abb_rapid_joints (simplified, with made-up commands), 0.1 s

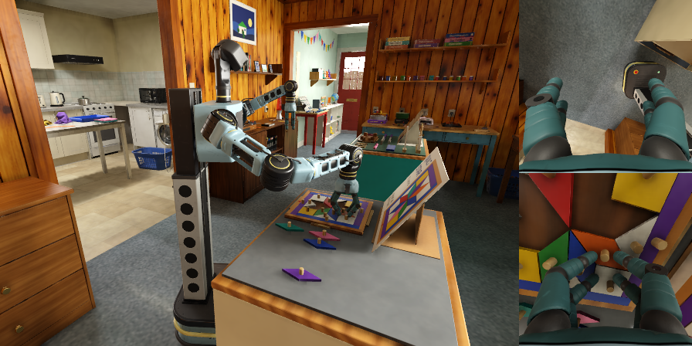R joints 58 37 -59 82 64 -96 47, 538 -219 39, 0 0 -100, 98 -18 0, 20, tips 19 -18 131, 19 18 131, -19 18 131, -19 -18 131. L joints -37 86 63 110 97 -115 109, 355 450 260, 0 0 -100, 0 -100 0, 112, tips 19 66 131, 19 -66 131, -19 -66 131, -19 66 131. Torso joints 642. Base. Camera 274 -1193 504, -6 95 -31, 100 6 0
T_ROB_R: MoveAbsJ [58.5,36.9,-59.0,81.7,63.9,-96.0,46.9], v10, fine, tool0;
T_ROB_R: g_MoveTo 20.3;
T_ROB_R: Set_thumb [18.6,-18.3,131.2];
T_ROB_R: Set_index [18.6,18.2,130.9];
T_ROB_R: Set_middle [-18.6,18.5,130.8];
T_ROB_R: Set_ring [-18.6,-17.7,130.7];
T_ROB_L: MoveAbsJ [-36.7,86.3,62.8,110.3,96.6,-115.4,108.8], v10, fine, tool0;
T_ROB_L: g_MoveTo 111.7;
T_ROB_L: Set_thumb [18.6,66.1,131.1];
T_ROB_L: Set_index [18.6,-66.1,131.0];
T_ROB_L: Set_middle [-18.6,-66.1,131.0];
T_ROB_L: Set_ring [-18.6,66.1,131.0];
Set_torso [641.9];
Set_base [0.0,0.0,0.0];

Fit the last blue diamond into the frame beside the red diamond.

T_ROB_R: MoveAbsJ [59.5,39.2,-57.5,84.8,65.6,-98.8,46.9], v150, fine, tool0;
T_ROB_R: g_MoveTo 20.6;
T_ROB_R: Set_thumb [18.6,-18.0,131.3];
T_ROB_R: Set_index [18.6,17.8,130.8];
T_ROB_R: Set_middle [-18.6,18.8,130.7];
T_ROB_R: Set_ring [-18.6,-18.5,130.7];
T_ROB_L: MoveAbsJ [-36.7,86.3,62.8,110.4,96.6,-115.4,108.9], v10, fine, tool0;
Set_base [0.1,0.0,0.0];
